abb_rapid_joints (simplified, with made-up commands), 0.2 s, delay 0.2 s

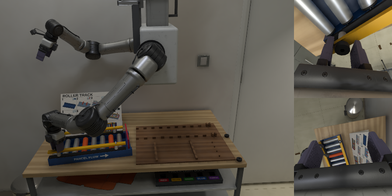R joints 77 18 -52 90 48 -107 52, 635 -90 540, 50 0 -87, 0 -100 0, 94. L joints 48 27 -69 75 54 -80 -84, 547 175 103, 0 0 -100, -78 63 0, 37. Torso joints 520. Base. Camera 95 1270 810, -2 -93 -37, -100 4 -3
T_ROB_R: MoveAbsJ [77.3,17.6,-51.8,89.9,47.6,-107.1,51.8], v10, fine, tool0;
T_ROB_R: g_MoveTo 94.0;
T_ROB_L: MoveAbsJ [47.5,27.1,-69.3,75.3,54.4,-79.6,-84.4], v10, fine, tool0;
T_ROB_L: g_MoveTo 36.6;
Set_torso [520.5];
Set_base [0.0,0.0,0.0];

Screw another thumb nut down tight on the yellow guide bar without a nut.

T_ROB_L: MoveAbsJ [42.5,25.1,-60.0,75.3,48.2,-83.8,-38.0], v200, fine, tool0;
Set_base [-0.1,0.0,0.0];
